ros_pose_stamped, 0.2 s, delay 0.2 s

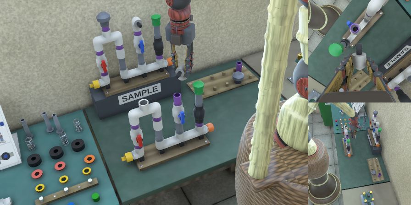R 507 163 317, 0 0 -100, 68 73 0, 32. Base. Camera -493 565 1087, 73 -21 -65, -34 -94 -9
pose: {position: {x: 0.5072, y: 0.1631, z: 0.3170}, orientation: {x: 0.367, y: 0.930, z: -0.001, w: 0.002}}
gripper: {position: 0.0323}
base: {forward: 0.0000, left: 0.0000, turn_left: 0.000}

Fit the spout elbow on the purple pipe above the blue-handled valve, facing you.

pose: {position: {x: 0.4754, y: 0.1859, z: 0.3358}, orientation: {x: 0.219, y: 0.976, z: 0.002, w: 0.001}}
gripper: {position: 0.0014}
base: {forward: 0.0000, left: 0.0001, turn_left: 0.000}
